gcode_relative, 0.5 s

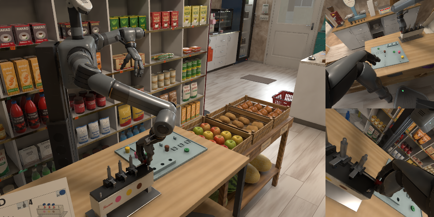R 344 -619 996, 3 -5 -100, -57 82 -6, 12, tips 17 33 123, 25 62 124, 6 62 124, -13 42 57. L 320 -35 1220, -37 -12 -92, -69 69 19, 96, tips 17 13 122, 29 -106 123, 6 -107 125, -18 -107 121. Base. Camera 259 -1512 1616, 16 90 -40, 99 -17 0

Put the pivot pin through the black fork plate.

T1 G91 G1 X-10.4 Y-6.3 Z0.0 A0.0 B0.0 C0.0 S0.0
